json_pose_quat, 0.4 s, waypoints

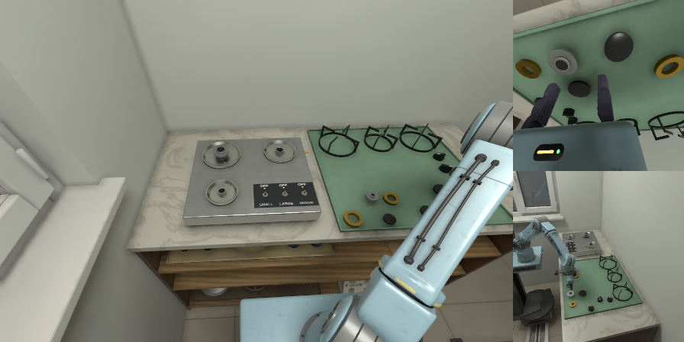R 432 -469 947, -1 1 -100, -1 100 1, 61. Base. Camera 20 180 1542, 68 -4 -73, -5 -100 0
{"arm": {"position": [0.432, -0.469, 0.947], "rotation": [0.004, 0.005, -1.000, -0.005], "gripper": 0.061}, "base": [0.000, 0.000, 0.000]}

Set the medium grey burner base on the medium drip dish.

{"arm": {"position": [0.422, -0.502, 0.938], "rotation": [0.003, -0.002, -1.000, -0.001]}}
